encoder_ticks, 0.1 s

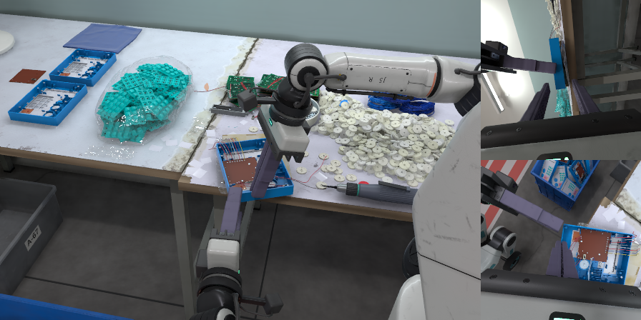R joints 40 117 -26 116 -62 80 -11, 335 -448 41, 24 10 -97, 40 -92 0, 1. L joints 77 -15 -98 74 -65 -10 -126, 373 -412 24, 8 -100 0, 0 0 -100, 52. Torso joints 58. Camera 253 176 625, 14 -76 -63, -98 -20 1
2502,3377,1750,3373,1347,2963,1923,1,2919,1877,929,2891,1307,1937,620,52,58

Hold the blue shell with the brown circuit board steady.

2511,3376,1752,3387,1353,2967,1908,0,2909,1864,940,2872,1298,1947,617,52,57
